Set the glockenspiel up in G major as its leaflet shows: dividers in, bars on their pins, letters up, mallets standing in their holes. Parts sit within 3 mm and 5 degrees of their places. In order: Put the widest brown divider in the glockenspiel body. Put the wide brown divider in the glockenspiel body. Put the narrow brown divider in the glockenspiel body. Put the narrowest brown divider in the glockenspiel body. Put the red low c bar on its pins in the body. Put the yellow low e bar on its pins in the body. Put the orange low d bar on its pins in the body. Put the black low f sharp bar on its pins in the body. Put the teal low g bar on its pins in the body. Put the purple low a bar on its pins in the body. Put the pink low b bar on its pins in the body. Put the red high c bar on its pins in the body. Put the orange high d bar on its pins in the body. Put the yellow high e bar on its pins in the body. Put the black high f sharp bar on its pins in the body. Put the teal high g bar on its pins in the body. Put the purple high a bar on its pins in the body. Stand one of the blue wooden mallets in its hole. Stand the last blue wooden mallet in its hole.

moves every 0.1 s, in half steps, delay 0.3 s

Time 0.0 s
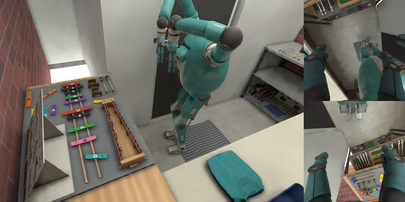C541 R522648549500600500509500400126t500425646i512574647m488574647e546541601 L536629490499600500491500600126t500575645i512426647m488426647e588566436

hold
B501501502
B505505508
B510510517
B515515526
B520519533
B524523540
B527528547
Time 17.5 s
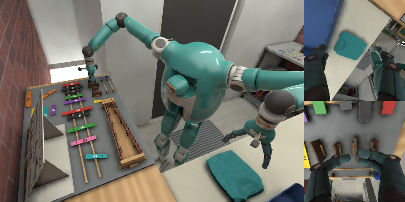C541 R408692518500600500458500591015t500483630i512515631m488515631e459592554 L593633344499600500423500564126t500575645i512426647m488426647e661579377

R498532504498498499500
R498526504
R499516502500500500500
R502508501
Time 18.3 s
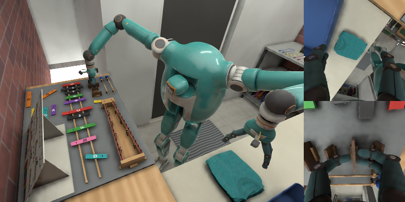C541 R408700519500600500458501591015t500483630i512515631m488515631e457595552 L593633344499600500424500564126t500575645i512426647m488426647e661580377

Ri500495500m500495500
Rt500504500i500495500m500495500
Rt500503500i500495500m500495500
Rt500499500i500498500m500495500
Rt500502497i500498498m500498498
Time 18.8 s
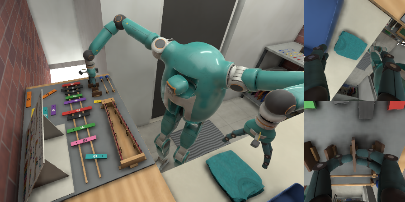C541 R407700519500600500458500591006t500488630i512511631m488511631e457595552 L593633344499600500424500564126t500575645i512426647m488426647e661580377

Rt500507494i500495496m500495496
Rt500512492i500492495m500493495
R500498500t500510494i500493496
R500494500t500510494i500492496m500492496
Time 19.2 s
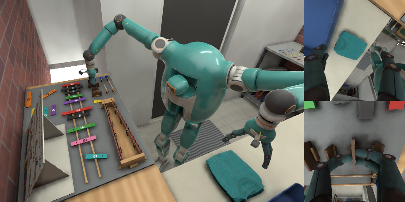C541 R407700519500600500458500591004t500488630i512509631m488508631e457595552 L593633344499600500424500564126t500575645i512426647m488426647e661580377

R500486500
R500476500
R500458500
R501442498
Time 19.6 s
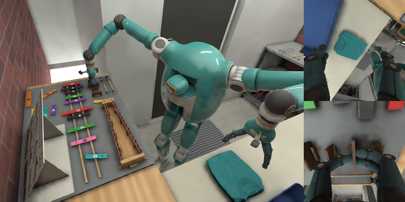C541 R407699519500600500458501591001t500490628i512508630m488508630e457594552 L593633344500600500424500564126t500575645i512426647m488426647e661580377

R505430491501500498500
R511430479
R526446457502500496500
R536468438
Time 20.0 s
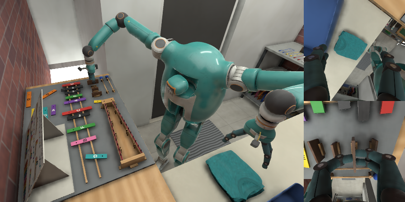C541 R407691519500600499458501591001t500490628i512508630m488508630e460591554 L593633344499600500424500564126t500575645i512426647m488426647e661580377

R544486419
R548496412501500498500
R549500409
R551500409502500496500
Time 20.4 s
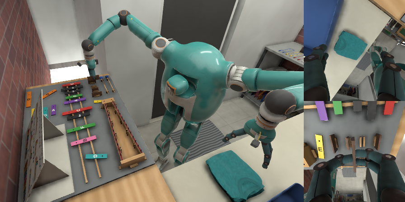C541 R413679510502600500458501591001t500490628i512508630m488508630e462589556 L594633344499600500424500564126t500575645i512426647m488426647e661579377

R551500409
R551500409
R551500409499500497500e466512445
R549500409e465516438
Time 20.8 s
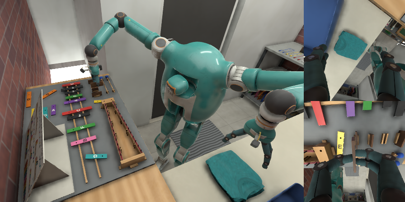C541 R423678491503600501458500591001t500490628i512508630m488508630e457592550 L593633344500600500424500564126t500575645i512426647m488426647e661579377

R549498409501500498500e466518432
R550502411e468522428
R549496409499500497500e474516422
R551502409e476518414 L500502500
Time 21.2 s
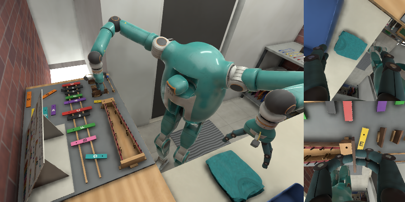C541 R434678470504600501458501591001t500490628i512508630m488508630e449595538 L593633344499600499424500564126t500575645i512426647m488426647e661580377

R549500409e481516413
R551500409501500498500e487516411
R549498409e493514408
R551498409499500497500
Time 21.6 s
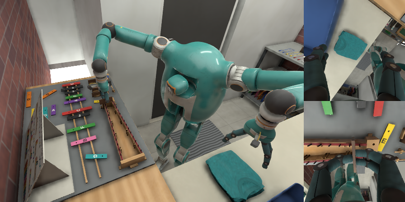C541 R446678450506600503458500591001t500490628i512508630m488508630e443599521 L593633344500600499424500564126t500575645i512426647m488426647e661579377

R551500409
R549500409
R549500409499500497500
R551500409t500509495m500491495
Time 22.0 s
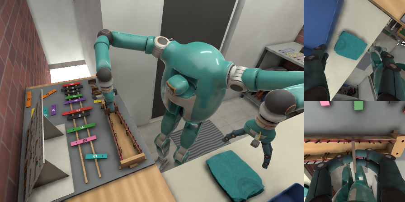C541 R457678430507600503458500591001t500490628i512508630m488508630e441603500 L593633344500600499424500564126t500575645i512426647m488426647e661579377

R551498409501500498500
R551500409
R547500414501502498500
R542502423
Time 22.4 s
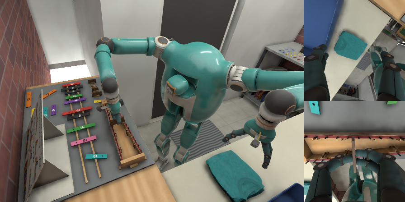C541 R468678410509600504458501591001t500490628i512508630m488508630e445606480 L593633344500600499424500564126t500575645i512426647m488426647e661579377

R534514441498500499500
R524524460
R510526481
R502522492
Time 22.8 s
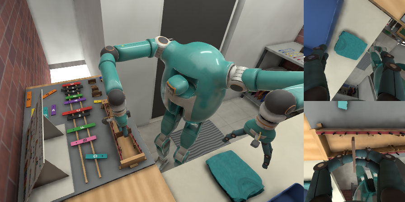C541 R478678391510599505459500591001t500490629i512508630m488508630e455609460 L593633344500600499424500564126t500575645i512426647m488426647e661579377

R499514497
R500508500
hold
hold
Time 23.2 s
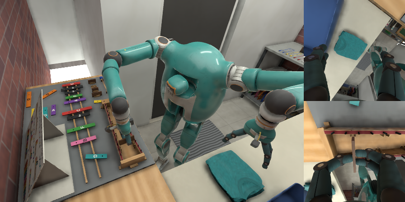C541 R481683385510599504458500591001t500490629i512508630m488508630e458613455 L593633344500600500424500564126t500575645i512426647m488426647e661579377

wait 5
R500502500
hold
hold
hold
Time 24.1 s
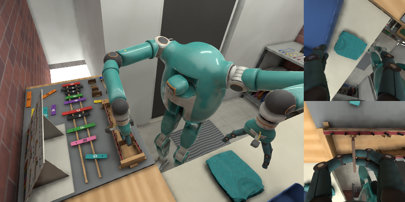C541 R481684385510599504458501591001t500490629i512508630m488508630e458613455 L593633344499600500423500564126t500575645i512426647m488426647e661579377

R500500500503500499500
R500502500
R501506498503498499500
R503510499503498499500
R503508499503500499500
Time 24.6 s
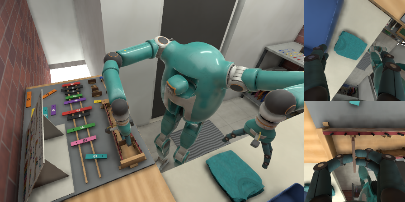C541 R481685385510599505458500591001t500490629i512508630m488508630e459613455 L593633344499600500424500564126t500575645i512426647m488426647e661579377

R501506498503500499500
R501506498
R500508500
R498508499
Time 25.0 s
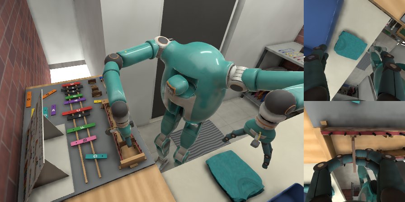C541 R482686385511599507458498591001t500490629i512508630m488508630e460614453 L593633344500600500424500564126t500575645i512426647m488426647e661579377

hold
R496502498
R496502498
R498502499500500504500
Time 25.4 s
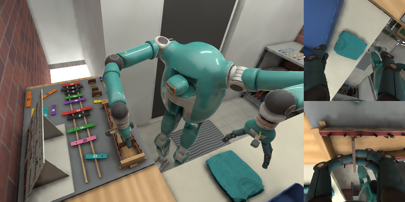C541 R482688385511599508458498591001t500490629i512508630m488508630e460615453 L593633344499600500424500564126t500575645i512426647m488426647e661579377

R500504500498500508500
R502504501495500509500
R501506503495500509500
R502508501495500509500e500490500
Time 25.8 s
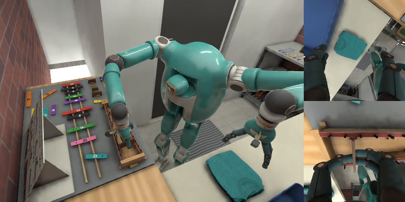C541 R481688385510599508458497591001t500490629i512508630m488508630e461616453 L593633344499600500424500564126t500575645i512426647m488426647e661579377

R502510501496500507500
R502510501497500505500
R502512501
R502510501
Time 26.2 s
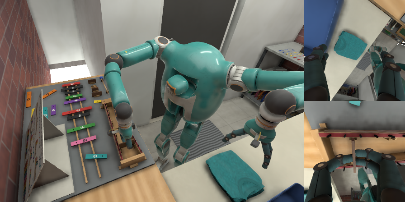C541 R482690385503600504458498591001t500490629i512508630m488508630e460614453 L593633344499600500424500564126t500575645i512426647m488426647e661579377

R502510501
R500512500
R500512500
R500510500
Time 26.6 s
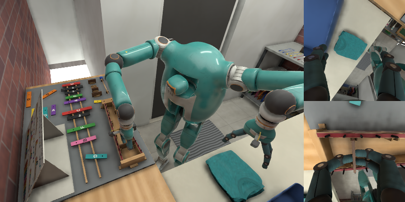C541 R482692385501600503458498591001t500490629i512508630m488508630e460614453 L593633344500600500424500564126t500575645i512426647m488426647e661579377

R500510500
R500512500
R500512500
R500510500
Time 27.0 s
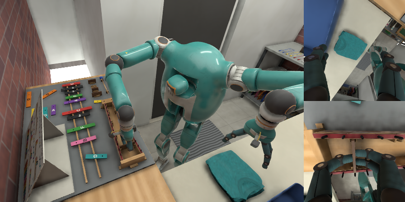C541 R482694385501600503458498591001t500490629i512508630m488508630e460616453 L593633344499600500424500564126t500575645i512426647m488426647e661579377

R500510500
R500508500
R500504500
Rt500509496m500491494
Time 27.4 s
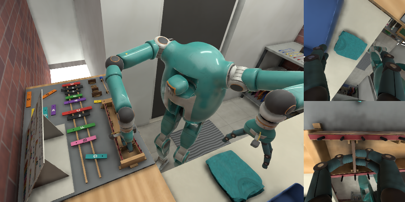C541 R482697385501600503458498591001t500490629i512508630m488508630e461617453 L593633344499600500424500564126t500575645i512426647m488426647e661579377

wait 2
Rt500505498i500496498m500495497
Rt500500499i500499500m500499500
Rt500498500i500501500m500501500
Rt500497500i500503500m500503500
Rt500496500i500504500m500504500
Rt500496500i500506500m500506500
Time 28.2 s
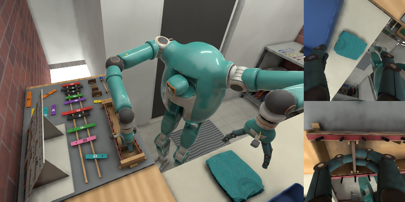C541 R482697385501600503458498591002t500490629i512508630m488508630e461618453 L593633344499600500424500564126t500575645i512426647m488426647e661579377

hold
hold
hold
Ri500500501
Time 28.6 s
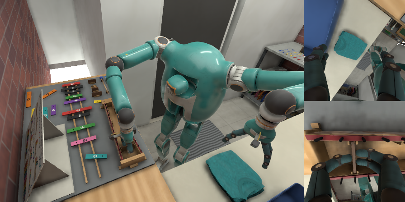C541 R482698385501600503458498591010t500486629i512512630m488512630e461618453 L593633344500600500423500564126t500575645i512426647m488426647e661579377

R500496500
R500486500
R500468500
R500448500
R496438507
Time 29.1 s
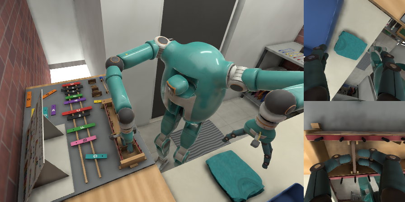C541 R482697385501600503458498591014t500484629i512515631m488515630e461618453 L593633344499600500424500564126t500575645i512426647m488426647e661579377

R489440521
R478456540
R465478561500500500500
R455496578
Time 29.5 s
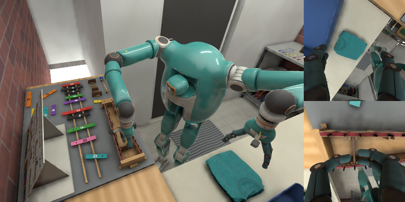C541 R482687386501600503458498591014t500484629i512515631m488515630e459612454 L593633344499600500424500564126t500575645i512426647m488426647e661579377

R450502589500500500500
R446502591
R446504591500500500500
R448504592e472484594
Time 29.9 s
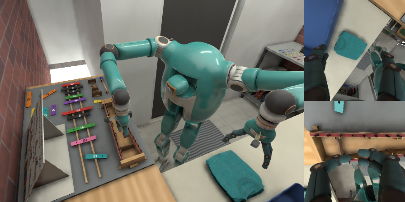C541 R475681398501600502458498591014t500484629i512515631m488515630e451607467 L593633344499600500423500564126t500575645i512426647m488426647e661579377

R448504592e481482594
R446504591500500500500e487486595
R446502591
R448506592
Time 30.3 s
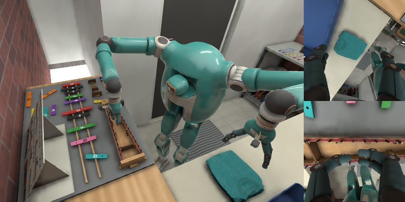C541 R463682419501600502458499591014t500484629i512515631m488515630e443605488 L593633344499600500423500564126t500575645i512426647m488426647e661579377

R446502591
R446504591499500502500
R449504591
R448504592
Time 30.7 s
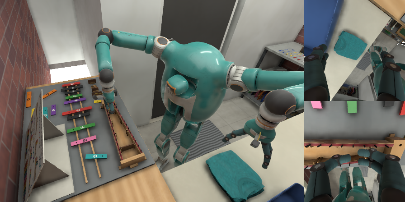C541 R451683439501600501458499591014t500484629i512515631m488515630e441602509 L593633344499600500423500564126t500575645i512426647m488426647e661579377

R446504591
R446504591
R446504591
R447504590
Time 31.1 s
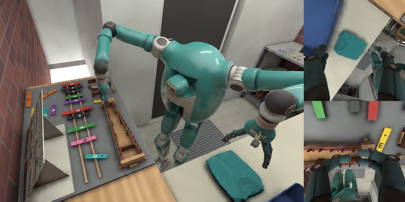C541 R440684459500600500458500591014t500484629i512515631m488515630e445599529 L593633344499600500424500564126t500575645i512426647m488426647e661579377

R450504589500502500500
R454508580
R463516564
R475524541
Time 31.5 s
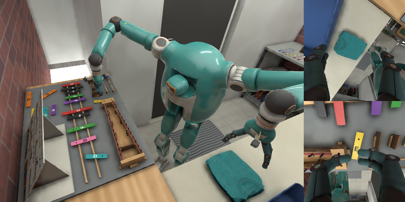C541 R428684479500600500458500591014t500484629i512515631m488515630e452595543 L593633344499600500423500564126t500575645i512426647m488426647e661579377

R487530520
R494528506
R498518499
R500508500
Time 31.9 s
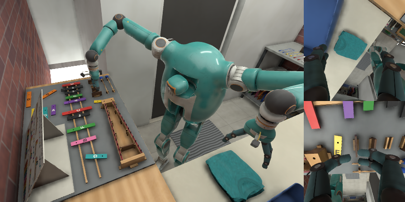C541 R420688494500600500459500591014t500484629i512515631m488515630e456593549 L593633344499600500423500564126t500575645i512426647m488426647e661579377

hold
hold
hold
hold
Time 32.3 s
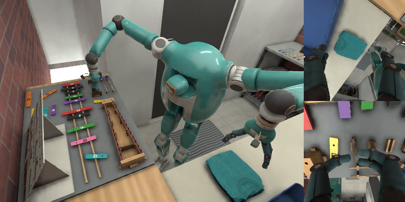C541 R419692495500600500459500591014t500484629i512515631m488515630e455595548 L593633344499600500424500564126t500575645i512426647m488426647e661579377

hold
R501508498
R501518498
R499530497497498501500
R498534499
R500528500
R500518500
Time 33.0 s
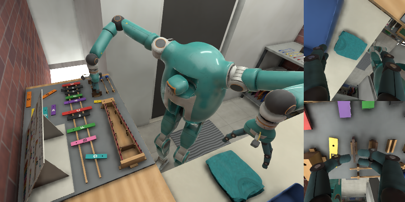C541 R419694494500600500459500591014t500484629i512515631m488515630e454595548 L593633344499600500424500564126t500575645i512426647m488426647e661579377

hold
R500502500
Rt500504501i500495500m500496501
Rt500505501
